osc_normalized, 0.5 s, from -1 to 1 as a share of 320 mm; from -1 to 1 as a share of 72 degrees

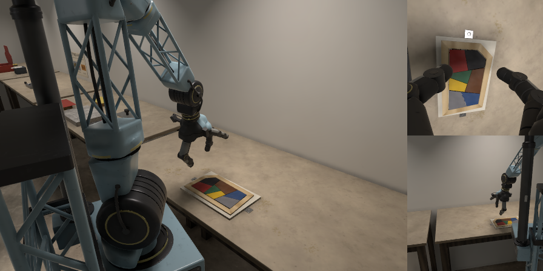R 378 311 146, 23 22 -95, 91 30 29, 70, tips 0 -48 174, 30 124 157, 0 46 177, -30 124 157. Base. Camera -39 -551 641, 42 82 -40, 88 -47 -3

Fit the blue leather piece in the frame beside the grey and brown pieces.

[-0.033, 0.054, 0.051, 0.048, 0.019, -0.137, 0.08, 0.000, 0.000, 0.000, 0.000, 0.000, 0.000, 0.000, 0.000, 0.000, 0.000, 0.000, 0.000, 0.000, 0.000, 0.000]
